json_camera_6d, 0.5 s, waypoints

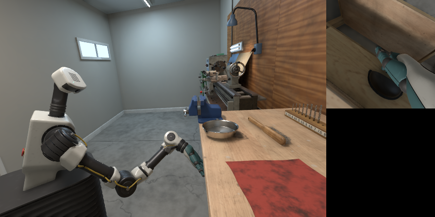R 224 233 720, 86 -16 -49, 21 98 5, 0, tips 64 96 80, 23 80 105, 5 84 111, -13 78 106, -31 68 91. Camera 1203, -10 -96 -26
{"arm": {"position": [0.224, 0.233, 0.720], "rotation": [-0.471, 0.150, -0.869, 0.214, 0.975, 0.052], "gripper": 0.000, "thumb": [0.064, 0.096, 0.080], "index": [0.023, 0.080, 0.105], "middle": [0.005, 0.084, 0.111], "ring": [-0.013, 0.078, 0.106], "little": [-0.031, 0.068, 0.091]}}

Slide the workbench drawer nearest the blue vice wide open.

{"arm": {"position": [0.222, 0.209, 0.714], "rotation": [-0.472, 0.150, -0.869, 0.216, 0.975, 0.051], "gripper": 0.000, "thumb": [0.065, 0.095, 0.080], "index": [0.023, 0.080, 0.105], "middle": [0.005, 0.085, 0.111], "ring": [-0.013, 0.078, 0.106], "little": [-0.031, 0.068, 0.091]}}
